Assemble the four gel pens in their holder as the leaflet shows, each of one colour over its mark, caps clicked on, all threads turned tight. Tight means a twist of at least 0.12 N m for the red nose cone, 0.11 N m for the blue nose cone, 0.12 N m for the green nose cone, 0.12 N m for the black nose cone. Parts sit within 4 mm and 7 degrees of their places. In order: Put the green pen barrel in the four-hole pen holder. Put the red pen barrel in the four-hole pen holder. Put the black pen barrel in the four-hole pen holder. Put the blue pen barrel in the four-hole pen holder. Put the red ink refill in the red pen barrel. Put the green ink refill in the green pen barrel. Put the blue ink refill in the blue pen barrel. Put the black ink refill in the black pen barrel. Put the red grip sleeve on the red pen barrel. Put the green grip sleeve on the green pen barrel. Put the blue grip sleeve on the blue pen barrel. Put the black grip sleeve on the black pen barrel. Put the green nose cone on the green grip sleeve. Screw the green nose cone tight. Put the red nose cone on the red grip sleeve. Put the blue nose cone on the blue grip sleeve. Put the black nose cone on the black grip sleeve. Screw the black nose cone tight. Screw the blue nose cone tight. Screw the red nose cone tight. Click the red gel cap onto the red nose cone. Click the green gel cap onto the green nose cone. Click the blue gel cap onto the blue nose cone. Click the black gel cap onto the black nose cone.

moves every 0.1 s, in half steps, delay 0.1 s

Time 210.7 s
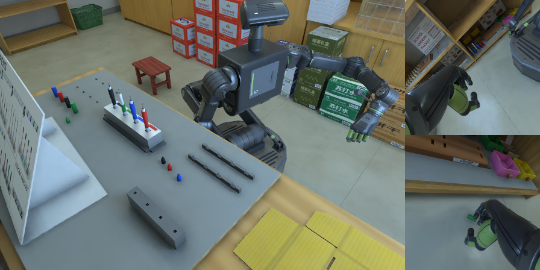C541 R470829463516598486403513481013t518527606i517567607m506543574r490540565l479539559e494720521 L658701465500600500580501560009t518470606i518436608m506457574r490460566l478461560e681660551

R476514500497502514500
R470518500497502518500
R472520500497502518500
R478522500499500512500
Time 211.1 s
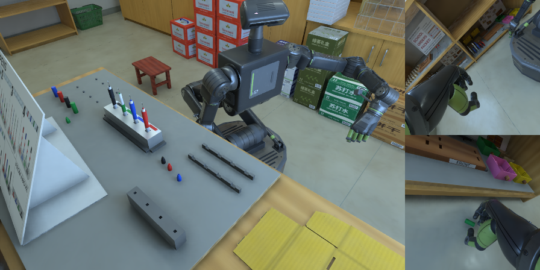C541 R466832463508599485402505481013t518527606i517567607m506543574r490540565l479539559e496721517 L658701465500600500580501560009t517470606i518436608m506457574r490460566l478461560e681660551

R488524499500500506500
R496524500
R500522500
R500512500
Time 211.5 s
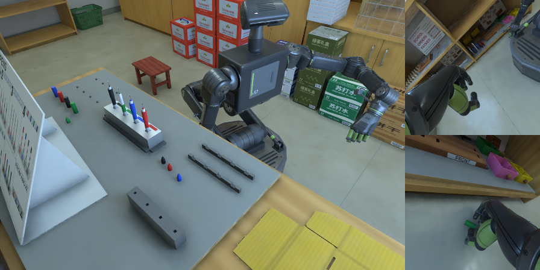C541 R463838463502599483402499482013t518527606i517567607m506543574r490540565l479539559e497723508 L658701465500600500580501560009t517470606i518436608m506457574r490460566l478461560e681660551

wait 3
R500500500
hold
hold
R500502500
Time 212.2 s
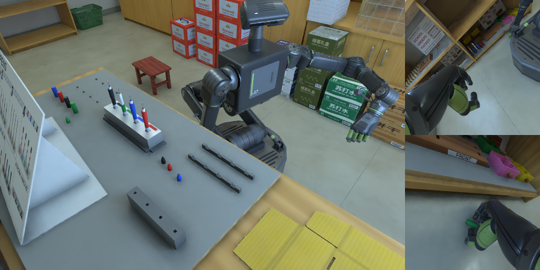C541 R463839463502599484402499482013t518527606i517567607m506543574r490540565l479539559e497723505 L658701465500600500580501560009t517470606i518436608m506457574r490460566l478461560e681660551

hold
hold
R500500500
hold
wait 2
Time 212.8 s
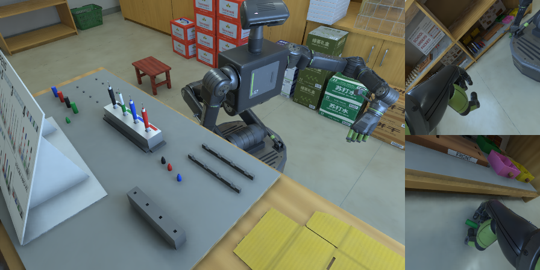C541 R462839463502599484402499482013t518527606i517567607m506543574r490540565l479539559e497723504 L658701465500600500580501560009t517470606i518436608m506457574r490460566l478461560e681660551

Rt500504500i500495500
hold
Rt500504500
Ri501495500
Rt500502500
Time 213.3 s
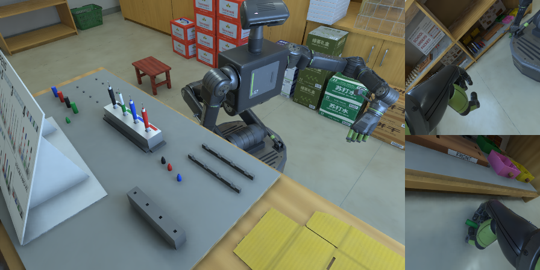C541 R462839463502599484402499482007t518531606i518563608m506543574r490540565l479539559e497723504 L658701465500600500580501560009t517470606i518436608m506457574r490460566l478461560e681660551

Rt500498500i501495500
Rt500496500i500495500
Ri500495500
Ri500495500
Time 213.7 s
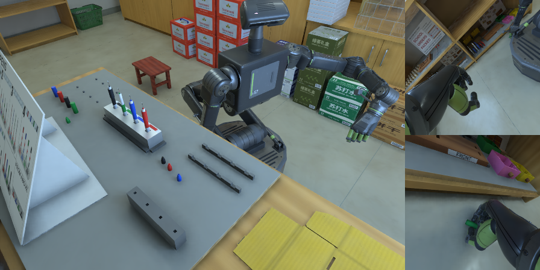C541 R462839463502599484402499482006t518529606i519557608m506543574r490540565l479539559e497723504 L658701465500600500580501560009t517470606i518436608m506457574r490460566l478461560e681660551

Ri501495500
R500500500t500502500i500499499
Rt500506498i500497497m500500498r500501499l500501499
R500502498t501508497i501495496m500500497r500500497l501500497
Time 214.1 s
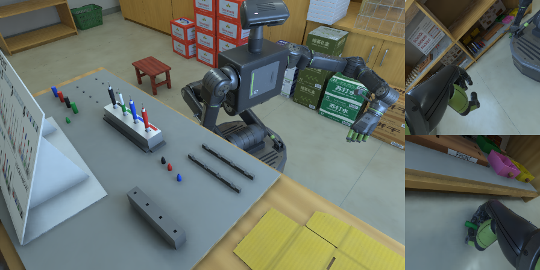C541 R463839463502599484402499482005t518529606i519554608m506543574r490540565l479539559e497723503 L658701465500600500580501560009t517470606i518436608m506457574r490460566l478461560e681660551

Ri501493496m500500497l501501497
Rt500504498m500500497r500500497
Rm500500497r500500497l500500498
Rm500500497l500500498
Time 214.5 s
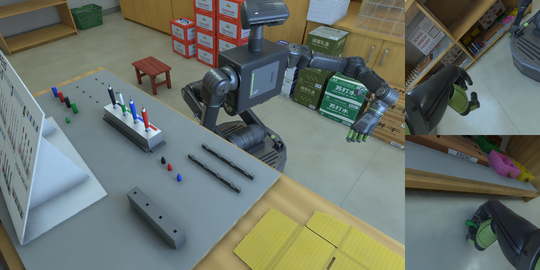C541 R463840463502599484402499482001t518533606i519555608m506543570r491540562l479540556e497724503 L658701465500600500580501560009t517470606i518436608m506457574r490460566l478461560e681660551

Rm500500497r500500497l500500498
hold
Rm500500497r499501497l500501498
hold
R500498500
